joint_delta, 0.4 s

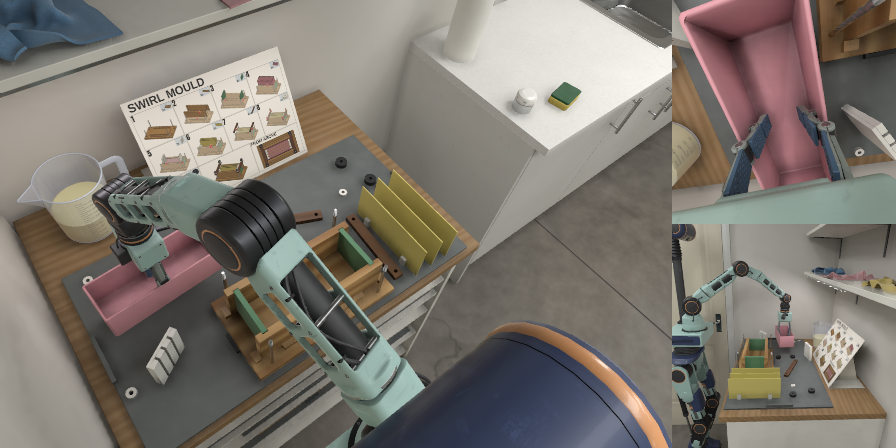R joints -15 48 2 80 -2 52 103, 596 166 92, 0 0 -100, -100 -9 0, 57. Torso joints 448. Base. Camera -1 222 1052, 42 -39 -82, -60 -80 8

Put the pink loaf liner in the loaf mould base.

R529395494543508562467507 B500500500
